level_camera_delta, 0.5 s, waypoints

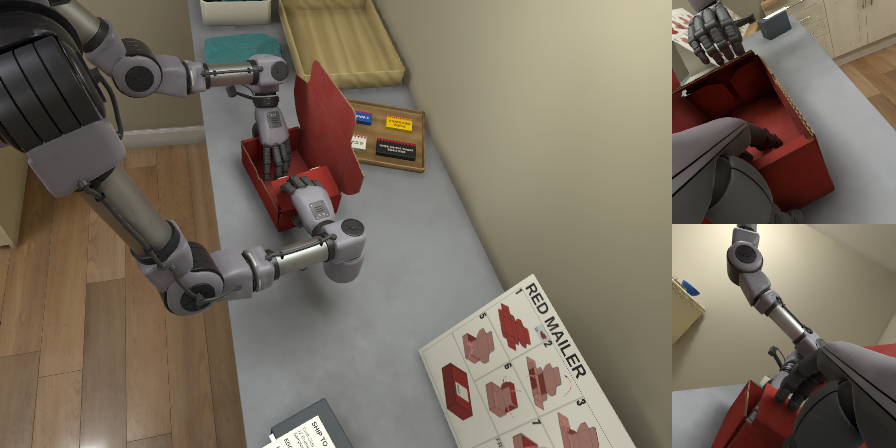R 9 894 711, -33 68 65, -31 -73 61, 56, tips 15 5 125, 23 75 125, 5 76 125, -13 73 122, -34 73 109. L -78 973 911, -18 98 -4, -48 -5 88, 79, tips 15 -29 123, 27 -117 119, 5 -130 116, -18 -123 113, -39 -98 105. Base. Camera 986, 10 80 59, 99 -12 0

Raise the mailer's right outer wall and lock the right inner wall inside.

R499500501497500498494t500503500i500497500m500497500r500497500l500497500 L497505498502500503499t500501500i500500500m499502502r502502501l500500500 B500500500
